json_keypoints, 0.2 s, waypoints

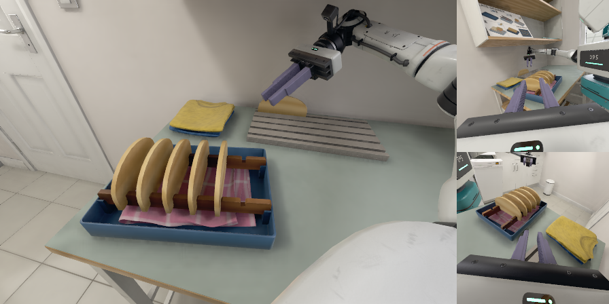R 456 -426 142, 18 81 -55, 98 -21 1, 23. L 492 178 179, -13 -99 -1, -99 13 0, 35. Base. Head -37 38. Camera 139 -52 334, 63 -47 -61, -60 -80 0
{"right": {"points": [433.6, -523.5, 208.6, 434.3, -421.3, 142.1, 476.8, -430.5, 142.6]}, "left": {"points": [508.1, 296.8, 179.8, 465.3, 181.4, 179.1, 519.6, 174.2, 178.9]}, "base": [0.0, 0.0, 0.000], "head": [-0.644, 0.662]}

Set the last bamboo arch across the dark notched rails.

{"right": {"points": [444.8, -560.2, 205.9, 461.1, -459.8, 138.6, 501.7, -475.5, 139.0]}, "left": {"points": [508.1, 296.8, 179.7, 465.3, 181.4, 179.3, 519.5, 174.2, 179.1]}}
